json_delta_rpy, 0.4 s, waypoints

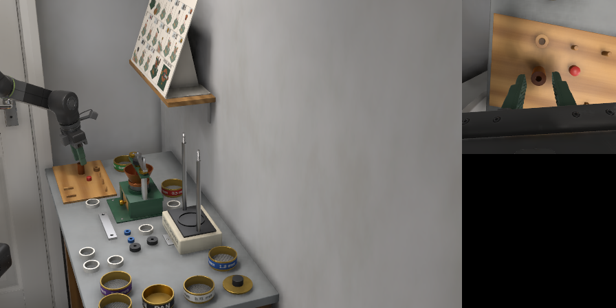R 501 -227 65, 13 -11 -98, -65 -76 0, 38. Base. Camera -1303 -1129 989, 89 18 -42, 21 -98 2

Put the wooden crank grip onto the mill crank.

{"arm": {"position": {"x": -0.5, "y": 0.7, "z": -20.8}}, "base": {"forward": 0.2, "left": 0.1, "turn_left": 0.0}}
